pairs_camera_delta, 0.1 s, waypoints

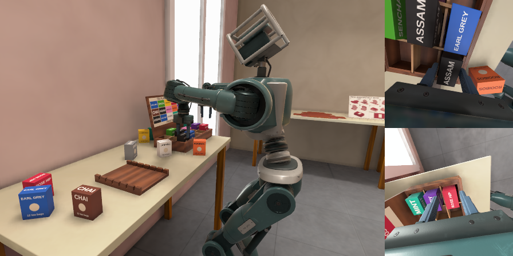R 99 -86 1548, -2 97 23, 90 11 -42, 51. L -54 42 1249, -2 98 22, 90 11 -42, 51. Base. Camera 405, 2 -98 -22

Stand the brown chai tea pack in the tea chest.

R: position x=+0 y=+0 z=+0 rotation rx=+0.1 ry=-0.1 rz=+0.5 | L: position x=+0 y=-17 z=-5 rotation rx=+0.0 ry=-0.3 rz=-0.3 | base forward=+0 left=+0 turn_left=+0.0
